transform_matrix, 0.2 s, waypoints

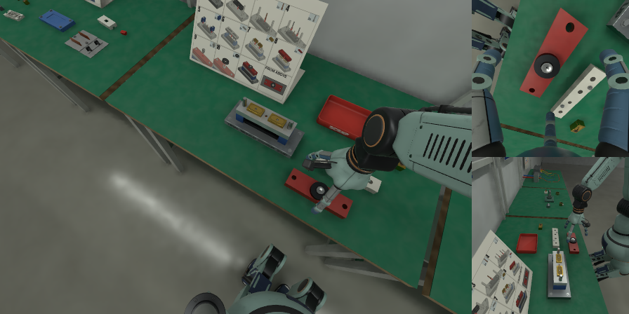R 300 177 888, 0 1 -100, 99 16 0, 142, tips 0 -82 146, 71 41 147, -71 41 146. Base. Camera 22 250 1406, 30 27 -91, 67 -74 0
matrix: -0.164 0.986 -0.003 0.300 0.986 0.164 0.006 0.177 0.006 -0.002 -1.000 0.888; gripper: 0.142; thumb: 0.000 -0.082 0.146; index: 0.071 0.041 0.147; middle: -0.071 0.041 0.146
base: 0.000 0.000 0.000

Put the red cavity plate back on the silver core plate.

matrix: -0.164 0.987 -0.002 0.301 0.987 0.164 0.002 0.177 0.002 -0.001 -1.000 0.866; thumb: 0.000 -0.082 0.147
